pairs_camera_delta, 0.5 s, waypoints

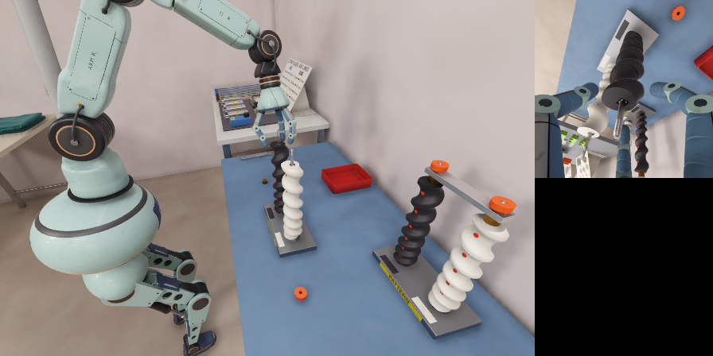R 35 -117 734, 17 94 30, 96 -23 17, 71, tips 0 -43 147, 38 22 146, -38 22 146. Base. Camera 619, -7 -83 -56

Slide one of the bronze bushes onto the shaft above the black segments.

position x=-20 y=-49 z=+50 rotation rx=+9.9 ry=-1.0 rz=+3.3 grip=-28 thumb thumb_x=+0 thumb_y=+15 thumb_z=+0 index index_x=-12 index_y=-7 index_z=+0 middle middle_x=+12 middle_y=-7 middle_z=+0 | base forward=+0 left=+0 turn_left=+0.0
